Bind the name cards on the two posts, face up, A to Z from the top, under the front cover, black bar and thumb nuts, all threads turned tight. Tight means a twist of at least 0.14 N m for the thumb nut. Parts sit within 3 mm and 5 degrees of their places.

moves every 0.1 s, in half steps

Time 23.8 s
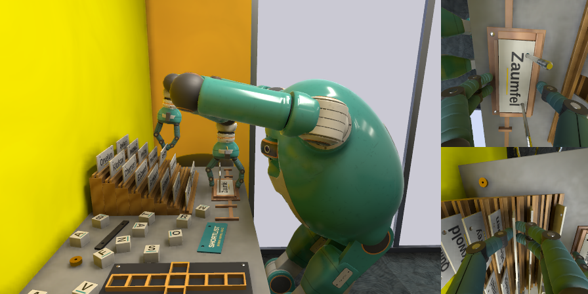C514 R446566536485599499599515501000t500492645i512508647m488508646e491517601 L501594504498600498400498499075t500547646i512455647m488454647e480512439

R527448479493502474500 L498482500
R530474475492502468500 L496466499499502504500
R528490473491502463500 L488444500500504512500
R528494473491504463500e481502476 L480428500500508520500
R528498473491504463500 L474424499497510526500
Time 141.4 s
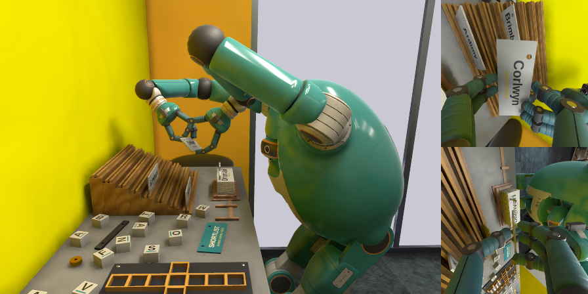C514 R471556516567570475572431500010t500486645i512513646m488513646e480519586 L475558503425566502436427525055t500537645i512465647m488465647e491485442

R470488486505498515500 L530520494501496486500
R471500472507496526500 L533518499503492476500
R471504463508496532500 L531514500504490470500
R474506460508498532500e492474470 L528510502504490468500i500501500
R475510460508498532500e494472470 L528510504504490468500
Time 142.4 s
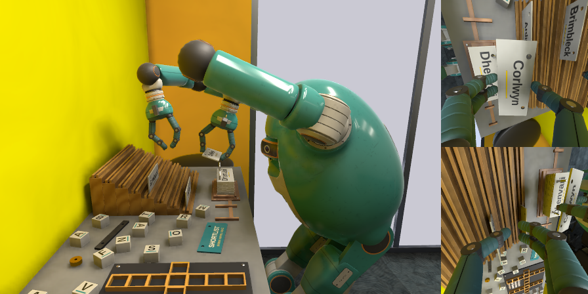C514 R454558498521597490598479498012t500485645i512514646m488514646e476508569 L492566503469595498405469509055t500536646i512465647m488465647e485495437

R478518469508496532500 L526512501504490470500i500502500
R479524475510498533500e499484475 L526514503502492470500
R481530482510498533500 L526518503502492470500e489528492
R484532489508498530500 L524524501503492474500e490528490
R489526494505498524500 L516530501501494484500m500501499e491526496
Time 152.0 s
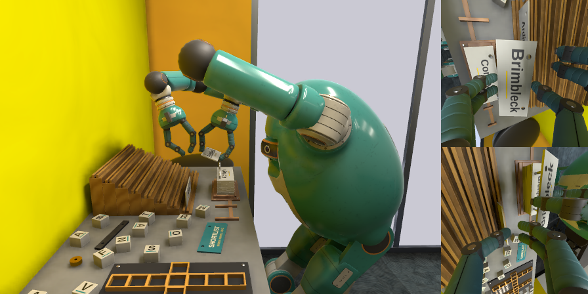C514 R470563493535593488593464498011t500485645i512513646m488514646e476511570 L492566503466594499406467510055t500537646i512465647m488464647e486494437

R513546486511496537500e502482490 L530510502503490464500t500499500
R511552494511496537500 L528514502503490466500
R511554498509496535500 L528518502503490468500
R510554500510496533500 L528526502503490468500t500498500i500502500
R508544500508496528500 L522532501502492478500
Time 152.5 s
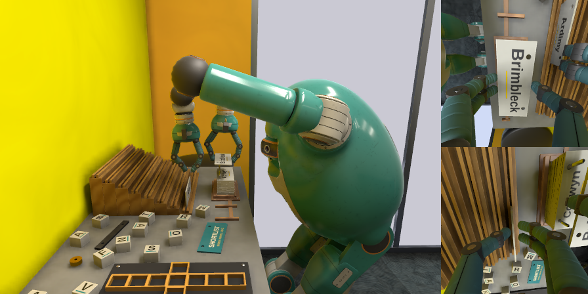C514 R472577492503600498600497500011t500485645i512513646m488514646e476508567 L500572504497600500400497500055t500536646i512465647m488464647e482503434

R506530499506498520500 L512532500500496490500
R502516500 L506522499
R500504500500500502500 L502508500
R500500500 Lt500499499
hold
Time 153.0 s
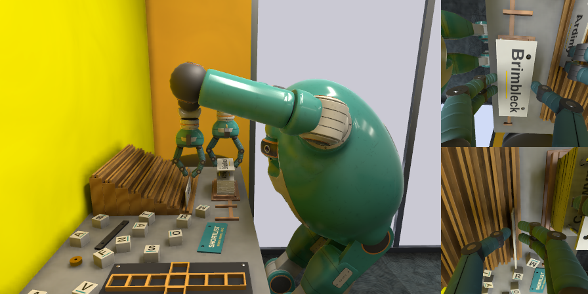C514 R472580492497600500600503501011t500485645i512513646m488514646e475508565 L502576504500600500400500499055t500536646i512465647m488464647e481506434

hold
R500506500 L498502500t500499500i500502499
R500514500 L498506502
R498522500 L498510502
R498526500 L500512500
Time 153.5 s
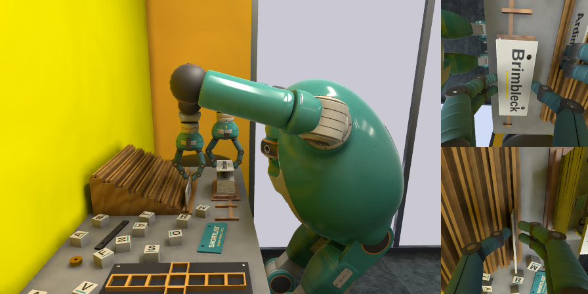C514 R472583492497600500600503501011t500485645i512513646m488514646e475510565 L501577504500600500400500499055t500536645i512465646m488464647e481507434

R500524500e497506493 L500512498
R500516500 L500512500i500501500
R500506500
R500502500
hold
hold
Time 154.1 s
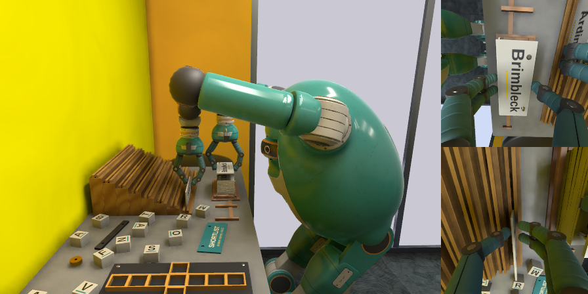C514 R472586492497600500600503501011t500485645i512513646m488514646e474511564 L501579504500600500400500499055t500536645i512465646m488464647e480509434

Rt500504500i500497500m500497500 L500508498504500499500
Rt500505500i500496500m500496500 L500514498506500499500t500498501i500501501
Rt500505500m500496500 L500518498504500501500
Rt500505500i500496500m500496500 L500516498
Rt500505500i500496500m500496500 L500510500502500500500i500502500
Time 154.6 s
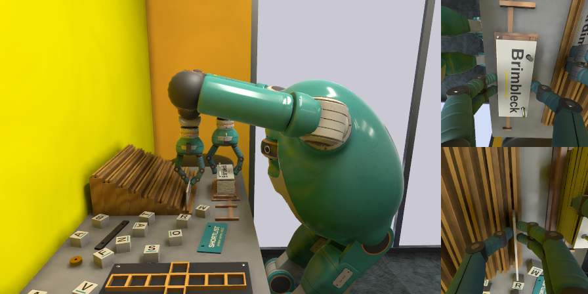C514 R472586492497600500600503501002t500490646i512510646m488510646e474511564 L501582504499600503400499499055t500536646i512464647m488464647e480511433

Rt500500499i500498500m500498500 Lm500501500
Rt500505497i500497498m500497498 L500500500t500499499
Rt500510495i500494497m500494497
R500498500t500513494i500492496m500491496 Lt500503499i500499499m500497500
R500480500 Lt500512499i500490499m500488500
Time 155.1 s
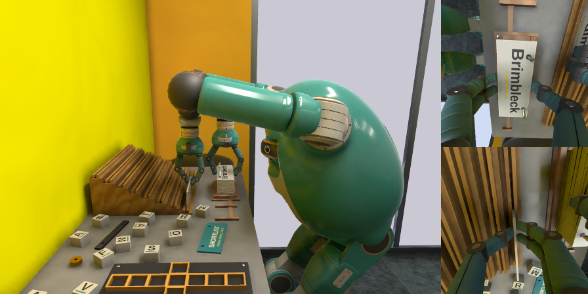C514 R472586492497600500600503501000t500492645i512509646m488509646e474511564 L501583504499600503400499499055t500537645i512465647m488464647e480511432

R498456502i500491496 Lt500513499i500487499m500489500
R495430505499500496500 Lt500508500i500491500m500493500
R491416513496502489500 L500498500
R481428525494502478500 L498484500t500500501
R475454534492504468500e510504539 L496466501499500504500
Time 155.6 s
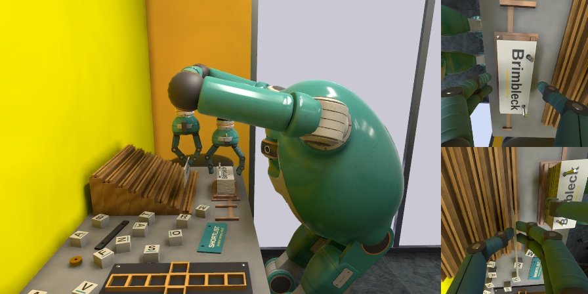C514 R470569495505600497600495500000t500492645i512508646m488508646e477505570 L501581504499600504400499499077t500548645i512453647m488454647e480511432

R472464539489506465500e509510537 L485448501497504514500t500499500i500501500e514448503
R472468539489504465500e506516532 L475436501495508524500e519438508
R476470538489504465500e503518523 L471436500496510530500e520444510
R482476539489504465500 L469444500496510532500e520450510
R492478537491504465500 L467446499496510532500e524450513
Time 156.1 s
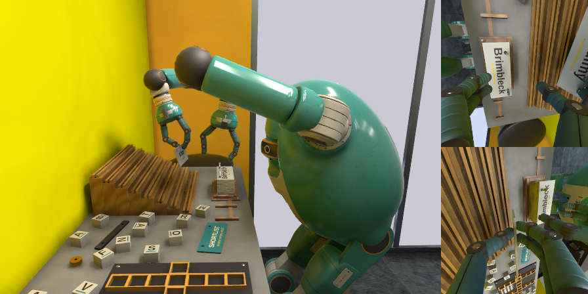C514 R464560504535593487593465498000t500492645i512508646m488508646e479510578 L495567504480598501402480505076t500547645i512454647m488454647e485496434

R505482536491506465500 L467448501496510532500
R519488535491506465500 L467448499496510532500
R530494535490504467500 L467452499494510531500
R529496528491504474500 L465466499494510531500
R521498519493502482500 L464486499496508532500
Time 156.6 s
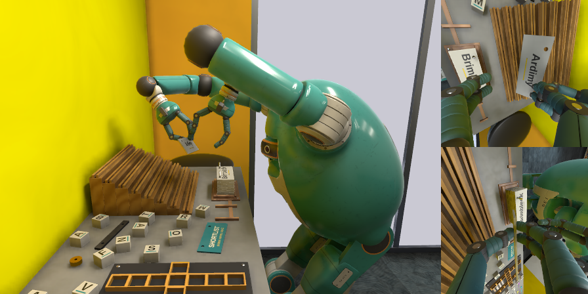C514 R470556514562574476576435499000t500492645i512508646m488508646e481516586 L484552504450586500415450517076t500547645i512454647m488454647e490486436

R511500508498500489500 L461510500496510532500
L462526498496510530500
L468530497497508524500
L478522499497504516500
L490512500498502508500
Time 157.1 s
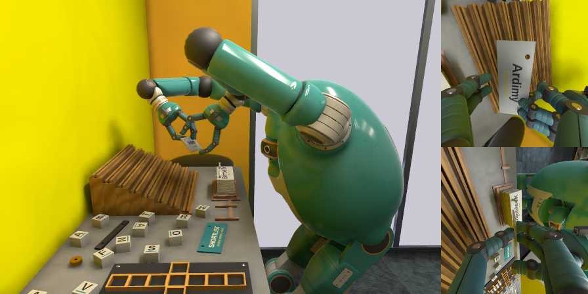C514 R471556516566571475573432500000t500492645i512508646m488508646e481517587 L475557503431572501430433524076t500547645i512454647m488454647e490487439

hold
hold
L500500500
hold
hold
L502502500504502511500t500492500i500509500m500508500
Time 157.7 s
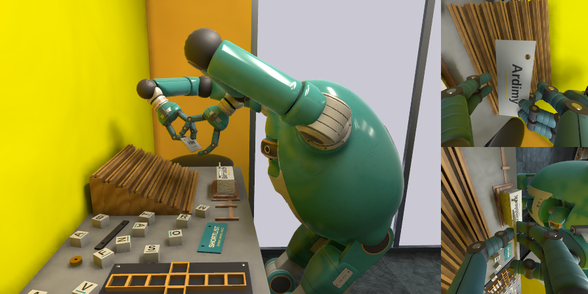C514 R471556516566571475573432500000t500492645i512508646m488508646e481517587 L475557504429570502432431525075t500547645i512454647m488454647e489488439

L504504499508502522500t500499500i500501500m500501500e506494520
L504504499505502515500t500494500i500505500m500505500
Lt500495500i500505500m500505500
Li500505500m500505500
L500500500500500500500t500495500i500505500m500505500
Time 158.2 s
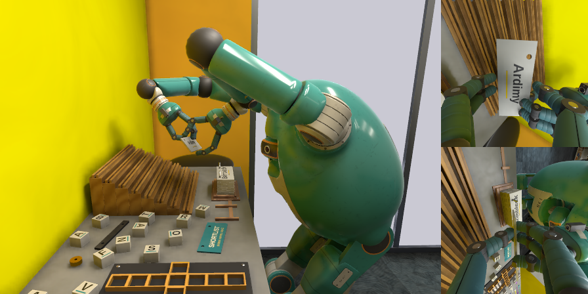C514 R471556515566571475573432500000t500492645i512508646m488508646e481517587 L475558504423564505439424523061t500539645i512462647m488461647e490487442

Lt500496500
Lt500491499i500507499m500507499
Lt500498500i500502500m500502500
Lt500501500i500501500
hold
hold
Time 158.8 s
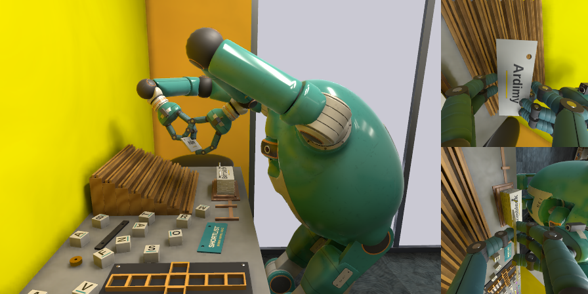C514 R471556516566571475573432500000t500492645i512508646m488508646e481517587 L475558504423564505439424523055t500537645i512465647m488465647e490487442

Rt500508496i500494497m500493497
Rt500503499i500498499m500498499
Rt500499500i500501500m500501500
Rt500498500i500502500m500502500
Rt500497500i500503500m500503500 Lt500499500
Rt500497500i500503500m500503500
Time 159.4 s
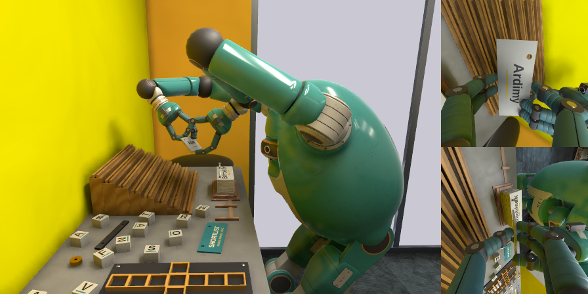C514 R471556516566571475573432500004t500490645i512511646m488511646e481517587 L475558504423564505439424523055t500537645i512465647m488465647e490487442

Rt500496500
hold
R498498500t500498500i500501500m500501500 L502502500
R489488506500500498500m500501500 L511510496500500498500
R477478514t500499500 L522520492501498494500
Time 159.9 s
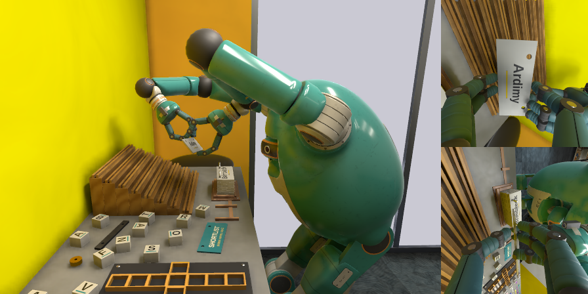C514 R470554516566571475573431500010t500486645i512513646m488513646e481517586 L477559503424565505438425523055t500537645i512465647m488465647e490487442

R474476527502498511500e505478503 L529522496501494484500t500498500
R479480541505496524500e518468520 L531518500501492474500
R491486545508496530500e527466530 L530514502502492470500
R495494542509496535500e531472537 L528510502503492468500
R498500540509496535500 L526510501503490468500
